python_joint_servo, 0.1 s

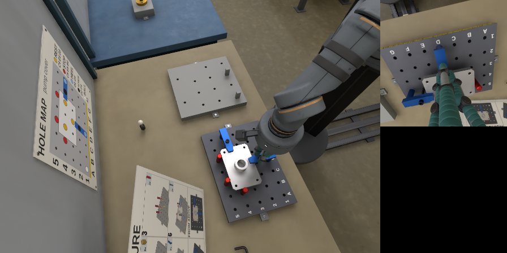R joints -10 23 43 94 -14 50 159, 610 -63 943, 0 -1 -100, 8 100 -1, 11. Torso joints 824. Base. Camera 923 -52 1606, -34 -33 -88, -64 77 -4
arm.servo_j([-0.176, 0.397, 0.755, 1.643, -0.236, 0.865, 2.780])
arm.gripper.move(0.011)
torso.move(0.824)
base.move(0.000, 0.000, 0.000)

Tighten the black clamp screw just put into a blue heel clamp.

arm.servo_j([-0.179, 0.402, 0.751, 1.652, -0.231, 0.853, 2.792])
arm.gripper.move(0.000)
